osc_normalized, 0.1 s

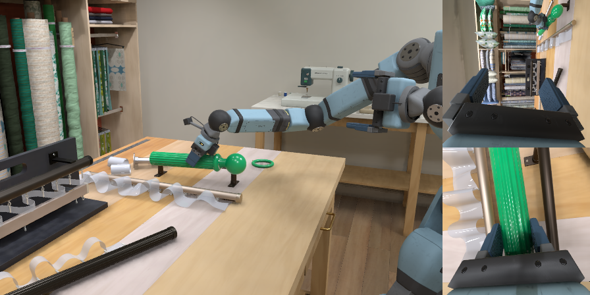R 682 -641 102, 41 -36 -84, -67 -74 -1, 49. L 545 20 403, 29 -95 -6, 13 10 -99, 94. Camera 1147 711 546, -37 -89 -27, -92 39 0

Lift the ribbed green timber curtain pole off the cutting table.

[0.001, 0.044, 0.138, 0.035, -0.038, -0.059, 0.16, 0.037, -0.082, -0.095, 0.005, -0.013, -0.007, -1.00]
